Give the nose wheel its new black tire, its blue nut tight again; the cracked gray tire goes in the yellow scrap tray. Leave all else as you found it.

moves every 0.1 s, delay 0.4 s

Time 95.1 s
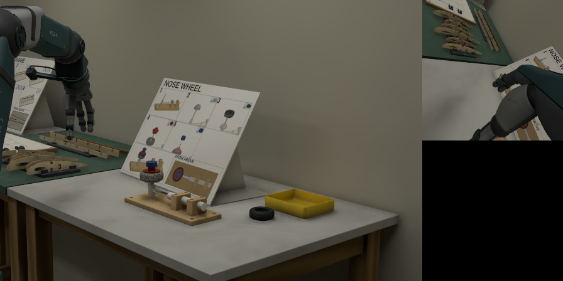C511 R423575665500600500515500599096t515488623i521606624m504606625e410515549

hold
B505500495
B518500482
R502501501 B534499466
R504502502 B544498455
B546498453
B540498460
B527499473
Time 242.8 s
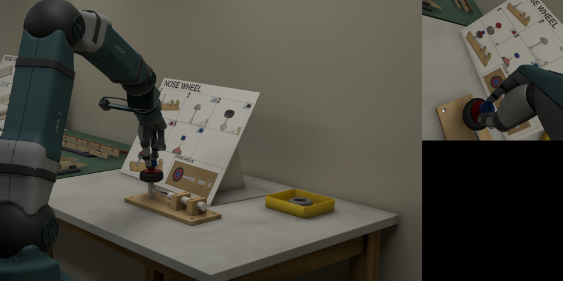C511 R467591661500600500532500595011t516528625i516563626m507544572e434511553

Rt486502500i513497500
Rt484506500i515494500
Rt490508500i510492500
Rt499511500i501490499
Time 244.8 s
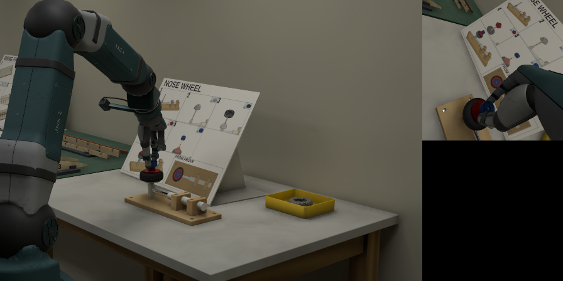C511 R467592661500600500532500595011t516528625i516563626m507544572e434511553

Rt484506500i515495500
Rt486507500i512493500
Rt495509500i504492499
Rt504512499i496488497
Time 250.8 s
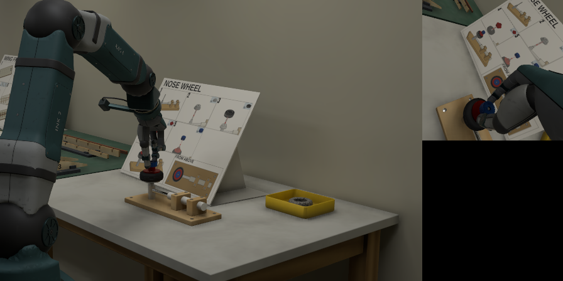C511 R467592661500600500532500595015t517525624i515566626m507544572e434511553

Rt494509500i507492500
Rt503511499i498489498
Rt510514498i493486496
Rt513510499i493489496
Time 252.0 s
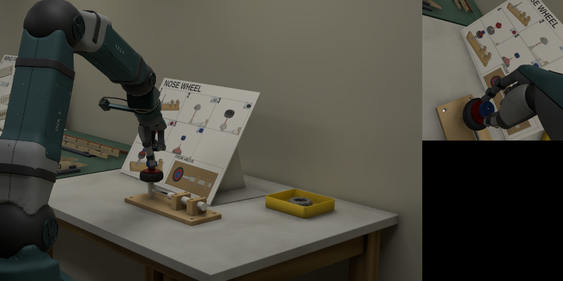C511 R467592661500600500532500595007t507530625i524560626m507544572e434511553

Rt504500499i497501500
Rt503498500i499503500
Rt501496500i499505500
Rt499497500i501504500
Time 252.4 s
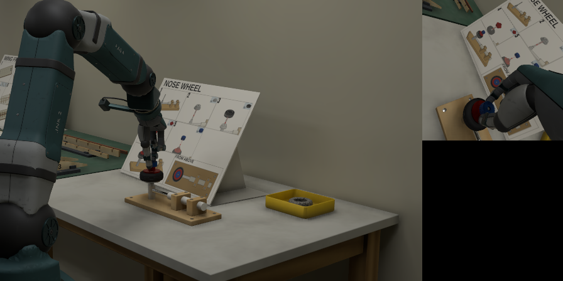C511 R467592661500600500532500595011t515528625i516562626m507544572e434511553

Rt492498500i507502500
Rt486502500i513498500
Rt484506500i515494500
Rt490508500i510492500
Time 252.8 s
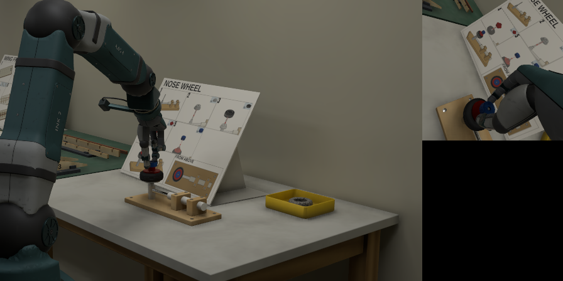C511 R467592661500600500532500595016t517524625i515567626m507544572e434511553

Rt499511500i501490499
Rt508514499i494487497
Rt511514498i492486496
R500500500t512509499i494491497
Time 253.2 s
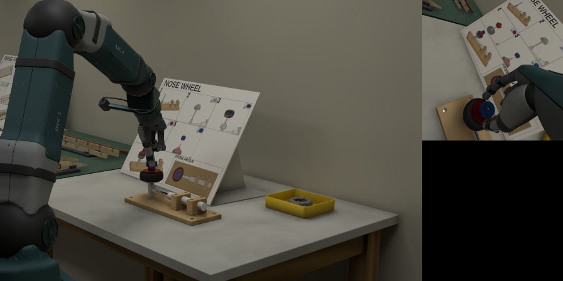C511 R467592661500600500532500595012t502527625i530564626m507544572e434511553

Rt512508499
Rt513509498i494491496
Rt513511497i494491495
Rt513512496i494490495
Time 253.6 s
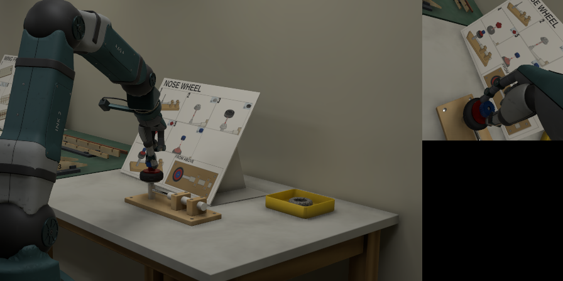C511 R467592661500600500532500595003t502533625i528557626m507544572e434511553

Rt512513496i494489495
Rt512514496i495488496
Ri496487496
Rt509516495
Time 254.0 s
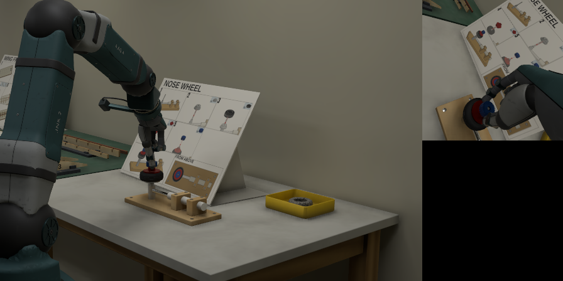C511 R467592661500600500532500595008t508529625i523560626m507544572e434511553

Rt504499499i498502500
Rt502495500i499505500
Rt500495500
R500500500t495497500i504503500
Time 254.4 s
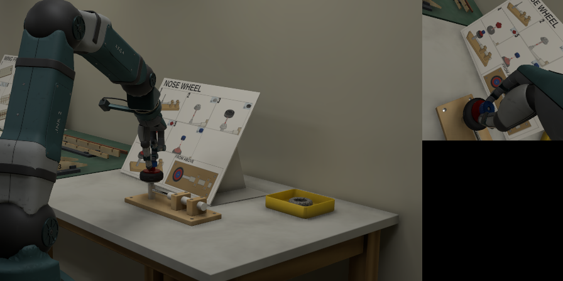C511 R467592661500600500532500595011t515528625i516563626m507544572e434511553

Rt488501500i511499500
Rt484505500i515495500
Rt486507500i513493500
Rt495509500i504492499
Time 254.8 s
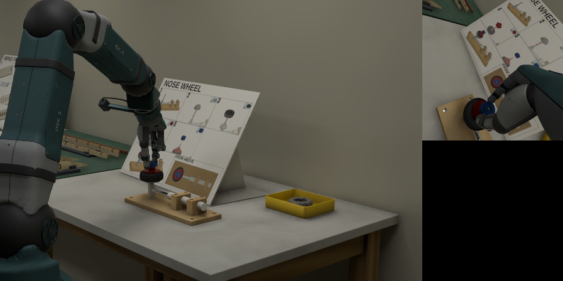C511 R467592661500600500532500595017t516523625i516567626m507544572e434511553

Rt505513499i496488497
Rt511515498i492486496
Rt513510499i494490497
hold
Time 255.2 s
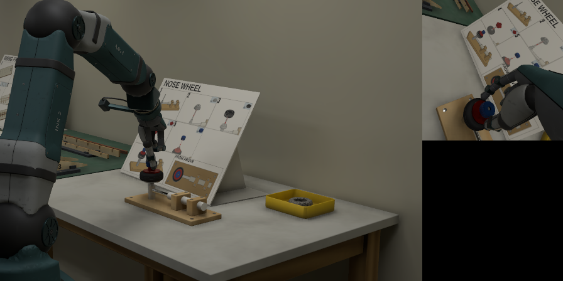C511 R467592661500600500532500595008t499530625i531561626m507544572e434511553

Rt512509498i494491496
Rt512510497
Rt513511496i494490495
Rt513512496i494490495
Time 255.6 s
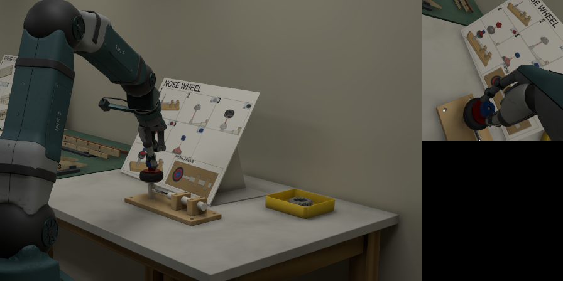C511 R467592661500600500532500595004t503532625i528557626m507544572e434511553

Rt512514496i494489496
Rt511515496i495488496
hold
Rt504500500i498501500
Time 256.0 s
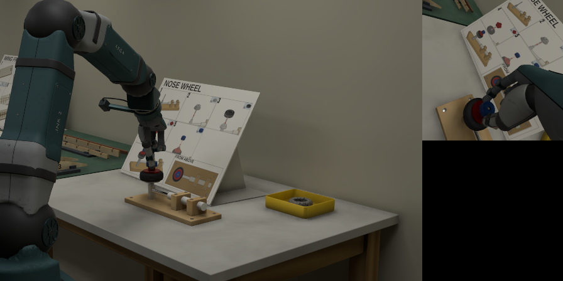C511 R467592661500600500532500595009t509529625i522561626m507544572e434511553

Rt502497499i499504500
Rt502495499i499505500
Rt498497500i502504500
Rt491499500i508501500
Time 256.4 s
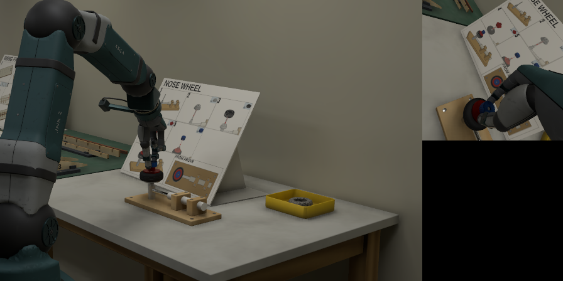C511 R467592661500600500532500595011t516527625i515563626m507544572e434511553

Rt485504500i514497500
Rt484507500i514493500
Rt491508500i508492499
Rt501511499i499490498
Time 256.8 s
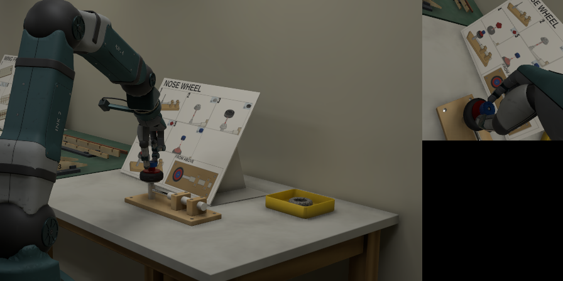C511 R467592661500600500532500595018t514523625i518568626m507544572e434511553

Rt509514499i493487497
Rt511514498i493486496
Rt512509499i495491497
Rt513509499
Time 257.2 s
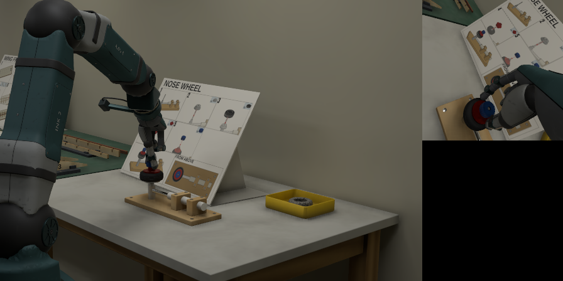C511 R467592661500600500532500595005t500532625i530559625m507544572e434511553

Rt513509498i494491496
Rt513510497i493491495
Rt513511496i493490495
Rt513513496i494489495
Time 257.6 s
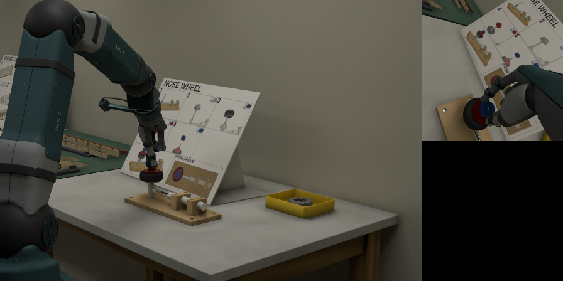C511 R467592661500600500532500595004t503532625i527557626m507544572e434511553

Rt512514496i496488496
hold
Rt508516495
Rt503498499i498503500
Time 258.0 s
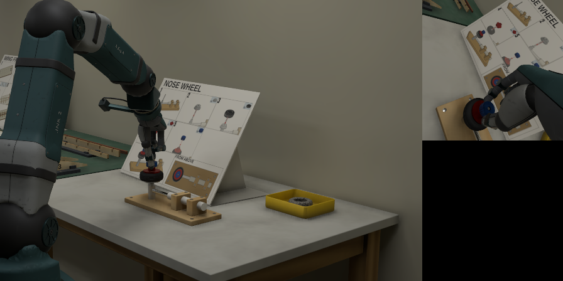C511 R467592661500600500532500595010t510528625i520561626m507544572e434511553

Rt503495500i498505500
Rt501495500i499505500
Rt494498500i505503500
Rt487502500i512499500
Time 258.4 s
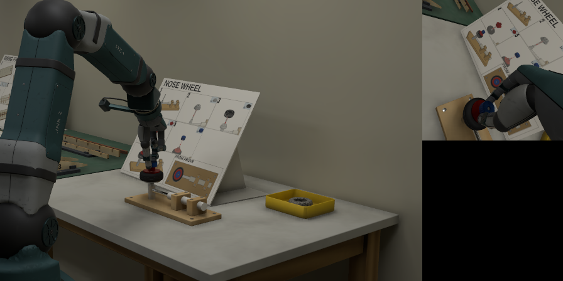C511 R467592661500600500532500595011t515528625i516563626m507544572e434511553

Rt484506500i515494500
Rt488508500i511492500
Rt497510500i503491499
Rt506513499i495488497
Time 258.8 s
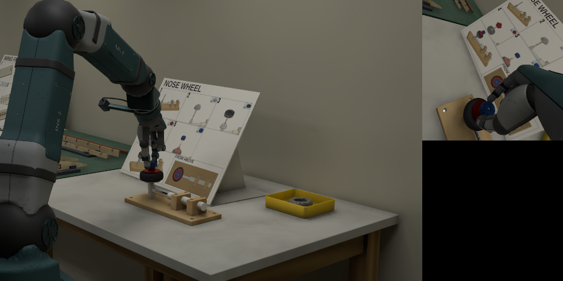C511 R467592661500600500532500595018t513523625i518568626m507544572e434511553

Rt510514498i492486496
Rt512509499i494490497
Rt513508499i495491497
Ri495491496
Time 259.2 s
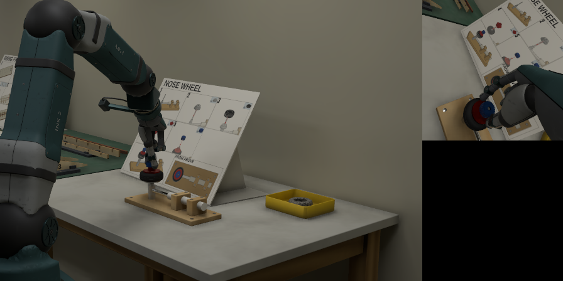C511 R467592661500600500532500595003t501533625i529557625m507544572e434511553

Rt513510498i494491496
Rt513512496i493491495
Rt513513496i493490496
Rt512514495i494489495
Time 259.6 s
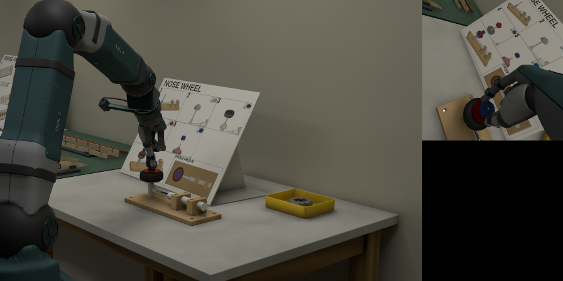C511 R467592661500600500532500595005t504531625i527557626m507544572e434511553

Rt511515496i496487496
Ri499487496
Rt505499500i499502500
Rt504496500i499505500
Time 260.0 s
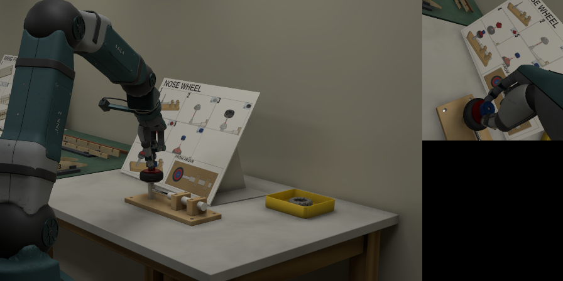C511 R467592661500600500532500595010t510528625i520561626m507544572e434511553

Rt503496500i499505500
Rt497497500i502504500
Rt489500500i509500500
Rt484504500i514496500
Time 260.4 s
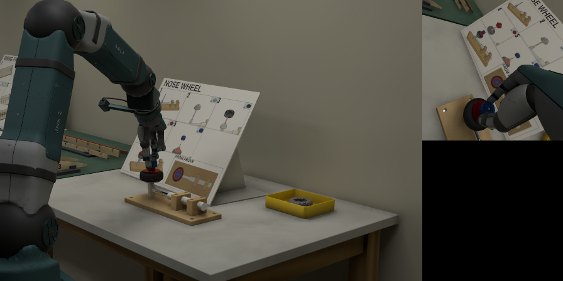C511 R467592661500600500532500595014t516526625i515565626m507544572e434511553

Rt486508500i514493500
Rt494509499i507492499
Rt503512499i498489498
Rt510514498i493486496
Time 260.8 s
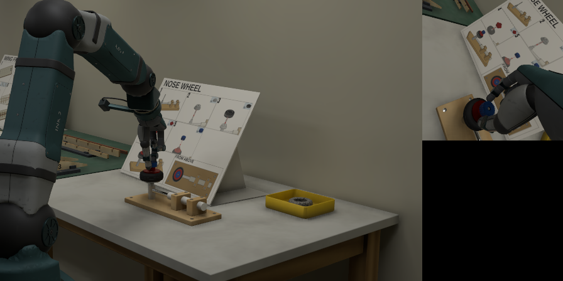C511 R467592661500600500532500595017t510524625i521567626m507544572e434511553

R500500500t512509499i493489497
Rt512509499
hold
Rt512510498i494491496
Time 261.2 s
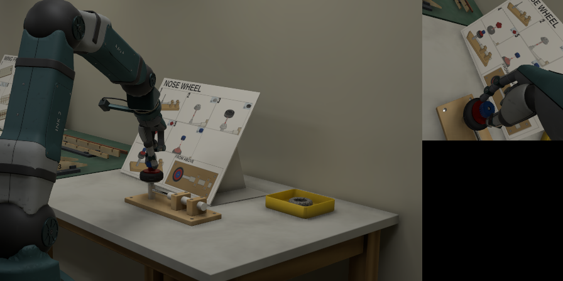C511 R467592661500600500532500595003t501533625i529557625m507544572e434511553

Rt513510497i493490495
Rt514511496i493490495
Rt515512496i494489495
Rt515513496i496489496
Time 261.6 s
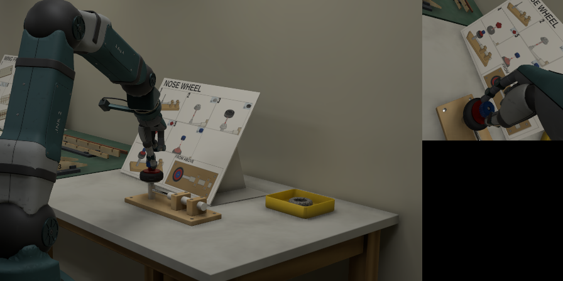C511 R467592661500600500532500595004t503532625i527558626m507544572e434511553

hold
Rt509500500i497502500
Rt507497500i497504500
Rt507496500i498506500
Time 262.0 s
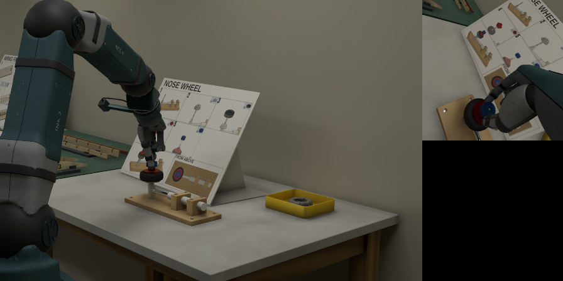C511 R467592661500600500532500595010t509528624i518561626m507544572e434511553

Rt500497500i500504500
Rt493498500i507502500
Rt486503500i513497500
Rt484507500i515493500
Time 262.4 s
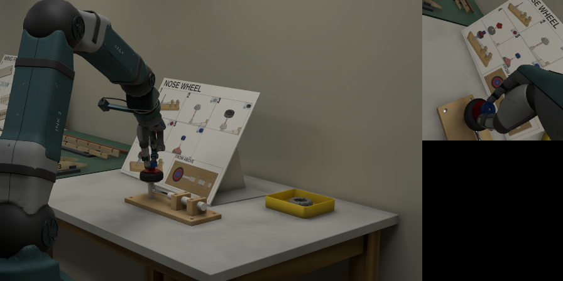C511 R467592661500600500532500595014t516526625i515565626m507544572e434511553

Rt489508500i509492500
Rt499510500i501491499
Rt507513499i494487497
Rt511514498i493486495
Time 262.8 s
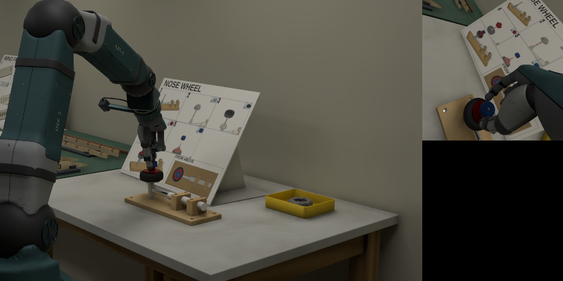C511 R467592661500600500532500595014t504526625i528565626m507544572e434511553

Rt512509499i494491497
Rt512508499
Rt513509498i494491496
Ri494491496
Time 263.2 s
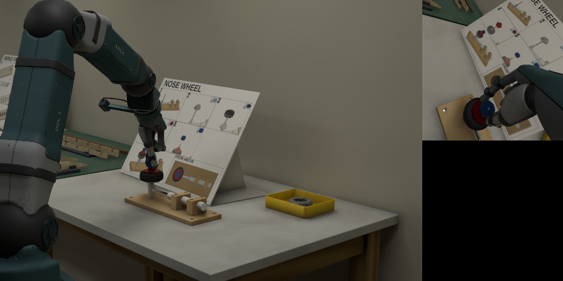C511 R467592661500600500532500595002t502534625i529556625m507544572e434511553

Rt515510497i494491495
Rt516511497i494490496
Ri494490496
Rt516513496
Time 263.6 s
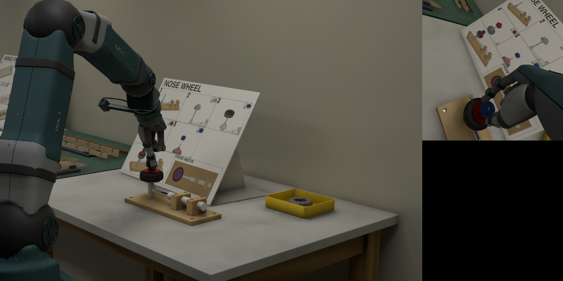C511 R467592661500600500532500595004t503532624i525558626m507544572e434511553

R502500499
Rt511511497i499490497
Rt511503500i498499499
Rt512496501i498506500
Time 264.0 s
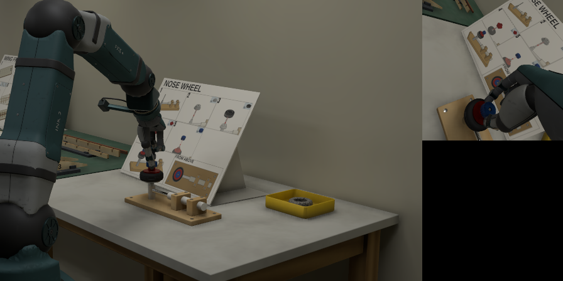C511 R467592661500600500532500595009t506529624i518561626m507544572e434511553

Rt510496501i498506500
hold
Rt500498500
Rt499499500i500501500
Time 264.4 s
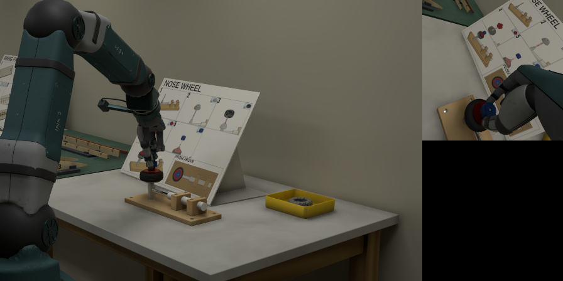C511 R467592661500600500532500595013t514526625i515564626m507544572e434511553

Rt500501500
Rt499500500m500500501
Ri500502500m499500502
Rt498500500
R500495499t499494500i500508500m500499501
R499482498t499486500i500515500
R498468495
R496458488
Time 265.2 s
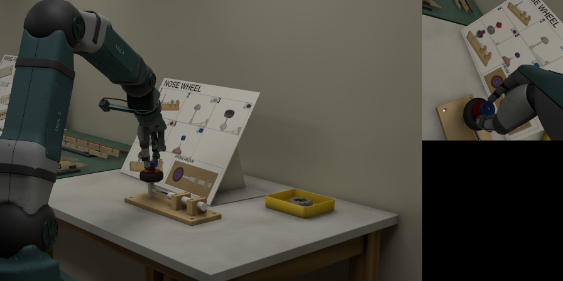C511 R467592661500600500532500595018t516524625i515568626m507544573e434511553

R494455481
R492461477
R493472480
R496486489
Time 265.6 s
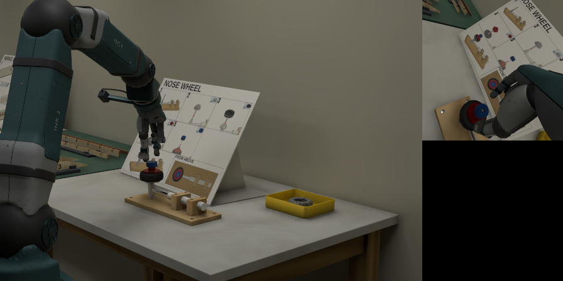C511 R467582659500600500532500595037t515512625i515583626m507543574e432509547

hold
hold
hold
hold
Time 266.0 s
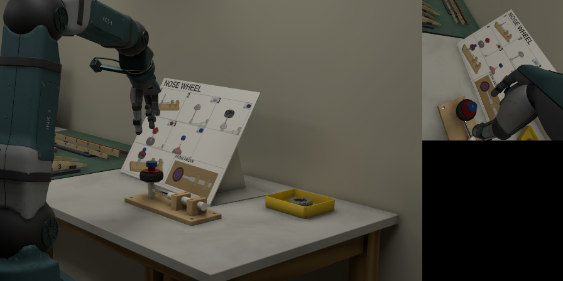C511 R464567650500600500532499595039t515510625i515584626m507543574e429506538

hold
hold
hold
hold
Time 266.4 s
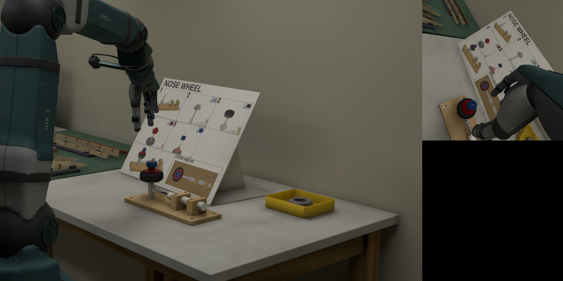C511 R464567650500600500532500595039t515510625i515584626m507543574e429507538

hold
hold
hold
hold
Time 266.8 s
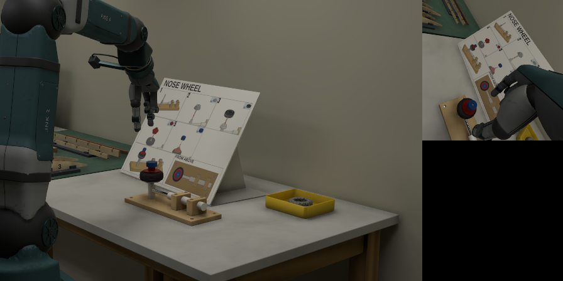C511 R464567650500600500532500595039t515510625i515584626m507543574e429507538

hold
hold
hold
hold
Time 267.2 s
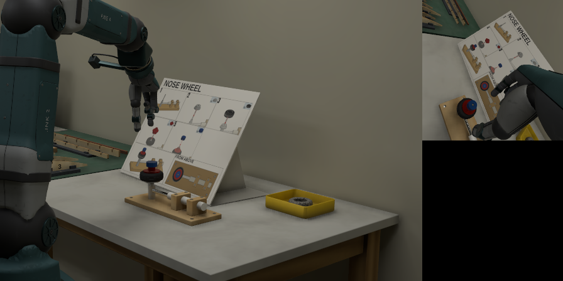C511 R464567650500600500532500595039t515510625i515584626m507543574e429507538

done
